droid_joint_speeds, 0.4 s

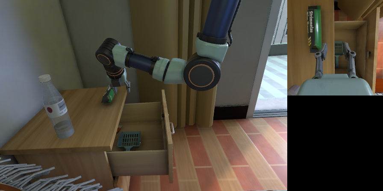R joints 48 4 103 -29 -94 -115, 185 -379 291, -24 -46 -85, -88 48 -1, 47. Torso joints 17. Base. Camera 398 298 616, -38 -80 -46, -88 47 -9

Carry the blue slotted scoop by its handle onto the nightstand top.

[0.04, -0.58, 0.23, 0.48, 0.42, 0.20, 0.51, 0.000, 0.000, 0.000, 0.000]
